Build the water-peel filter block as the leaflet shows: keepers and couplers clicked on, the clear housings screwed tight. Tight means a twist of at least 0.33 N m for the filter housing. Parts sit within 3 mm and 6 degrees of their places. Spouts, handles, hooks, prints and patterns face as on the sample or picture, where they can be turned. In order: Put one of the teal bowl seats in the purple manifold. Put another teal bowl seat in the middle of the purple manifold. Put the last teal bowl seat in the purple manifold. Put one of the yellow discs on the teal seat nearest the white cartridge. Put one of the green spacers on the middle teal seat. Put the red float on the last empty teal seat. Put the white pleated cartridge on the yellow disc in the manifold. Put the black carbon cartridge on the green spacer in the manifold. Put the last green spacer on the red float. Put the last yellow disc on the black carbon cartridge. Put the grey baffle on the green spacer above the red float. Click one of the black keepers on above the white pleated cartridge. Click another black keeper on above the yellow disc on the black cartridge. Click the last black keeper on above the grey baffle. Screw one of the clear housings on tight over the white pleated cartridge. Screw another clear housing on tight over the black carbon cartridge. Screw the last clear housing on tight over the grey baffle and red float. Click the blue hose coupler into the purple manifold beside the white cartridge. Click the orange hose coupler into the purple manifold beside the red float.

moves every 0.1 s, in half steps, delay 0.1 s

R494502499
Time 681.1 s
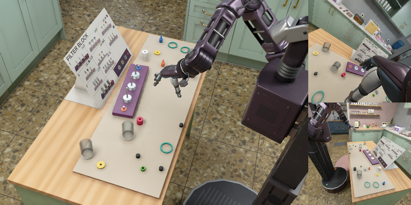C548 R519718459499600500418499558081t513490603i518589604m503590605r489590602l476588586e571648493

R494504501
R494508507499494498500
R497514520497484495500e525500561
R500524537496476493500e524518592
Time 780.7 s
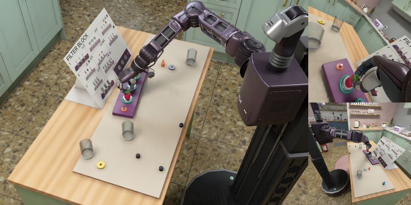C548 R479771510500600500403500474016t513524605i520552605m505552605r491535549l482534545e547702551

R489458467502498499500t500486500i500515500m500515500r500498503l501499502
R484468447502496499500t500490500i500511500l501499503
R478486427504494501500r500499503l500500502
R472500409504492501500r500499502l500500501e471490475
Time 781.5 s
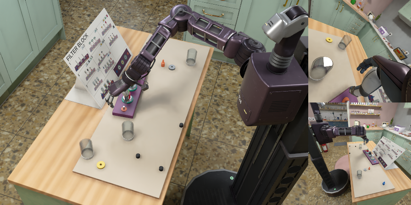C548 R472764480499600504406501465044t513511604i520567605m505568605r491533554l482533548e531697534

R468510390503490503500r500500501
R466510390503490503500
R467510392504490501500l501500501
R466508391504490501500
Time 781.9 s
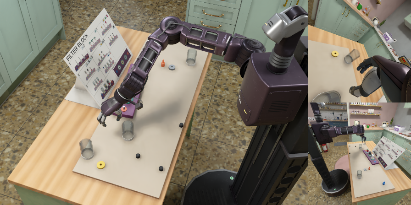C548 R465765456497600506409500458044t512511604i520567605m505568605r491533555l482533549e520699515

R465510393503492503500
R469520405501492502500
R472532418501494502500l500499500
R474542436501494502500
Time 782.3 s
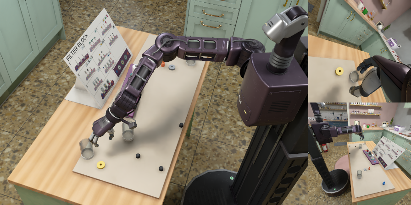C548 R460768435496600508412501453044t512511604i520567605m505568605r491533555l482533550e515703494

R476550451501496502500
R481542469501498502500
R486528480
R490516490
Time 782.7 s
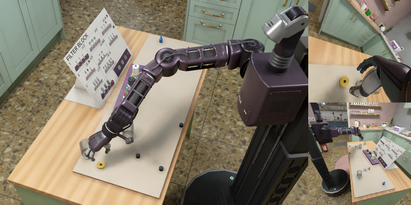C548 R457776426495599509413500450044t512511604i520567605m505568605r491533555l482532550e516711481

hold
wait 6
R490504498
hold
hold
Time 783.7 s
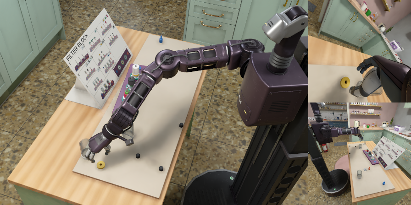C548 R457777426494599509413499450044t512511604i520567605m505568605r491533555l482532550e516712480

hold
R489518495
R488530497
R490540498
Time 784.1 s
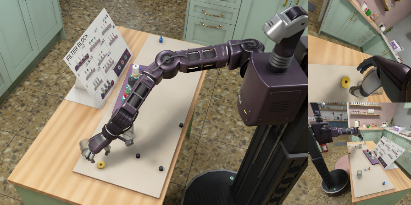C548 R457778426494599509413499450044t512511604i520567605m505568605r491533555l482532550e516713480

R491546496
R489550493
R489548493
R489538495
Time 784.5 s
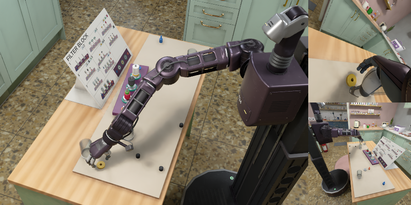C548 R457787426494599509413500450044t512511604i520567605m505568605r491533555l482532550e517718478

R489526495
R489516495
hold
hold
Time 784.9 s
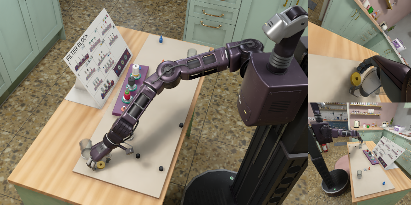C548 R457791426494599509413499450044t512511604i520567605m505568605r491533555l482532550e518722476

Rt500505500i500495500m500495500
hold
Rt500505500i500495500m500495500
Rt500504500i500495500m500495500
Rt500504500i500495500m500495500
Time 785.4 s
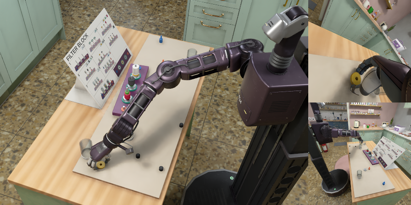C548 R457791426494599509413499450035t512515605i520562605m505563605r491533555l482532550e518722476

Rt500504500i500495500m500495500
Rt500504500i500495500m500495500
Rt500501500i500499500m500499500
Rt501505499i499498499m500498499r500501499l500501499
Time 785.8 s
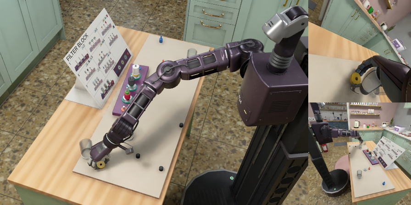C548 R457791426494599509413499450028t512517605i520558606m505558606r491533555l482532550e518722476

Rt501506499m500499499r500500498l500501498
R489502495t501507499i500497499m500497499r500500497
R491490496l500500498
R490470498
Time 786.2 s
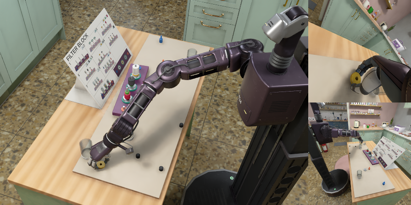C548 R457790426494599509413499450028t513518605i520558605m505558605r491533553l482533548e518721476

R490450498
R492434506t500506499i499496500r500501499l501500499
R499426520500502498500
R507432541500504498500e492420597
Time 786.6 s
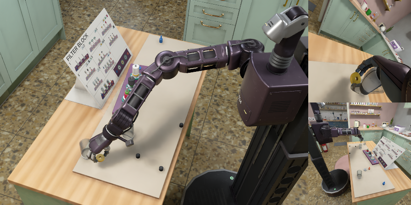C548 R458778428494599509413499451028t513518605i520558606m505558605r491534552l482533547e516714481

R511446560500506498500
R515466579500508498500
R520482593500510498500
R522492601500510498500
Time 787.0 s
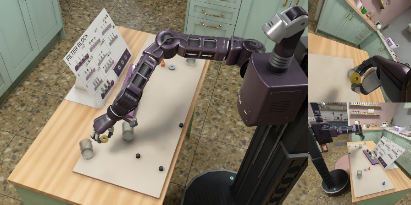C548 R461766443495599509411499455027t512518605i520558606m505558605r492534552l482533546e515702496

R523496606500510498500
R524496608502510499500
R524494608502510499500
R524496608500510498500
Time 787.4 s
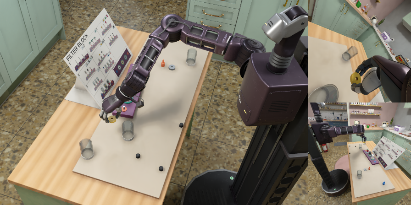C548 R467764466496599510408500462027t512518605i520558606m505558605r492534552l482533546e521698517

R523496606500510498500
R522496608500512498500
R523496606502512499500e588496600
R525496606502510499500e593498593
